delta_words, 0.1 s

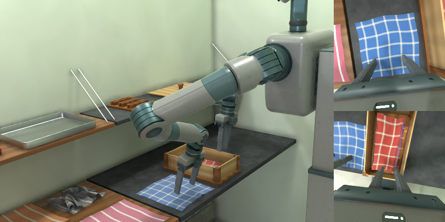R 236 683 1762, -14 99 -2, 64 10 76, 39. L 49 776 1560, -21 96 18, 65 0 76, 95. Base. Camera 816, -1 27 96, 100 4 0

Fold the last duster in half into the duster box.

R left 18 up 2 near 29 tipaway 1 tipright 3 open 4 L left 45 up 16 away 37 tipnear 4 cw 1 tipright 5 close 14 B500500500
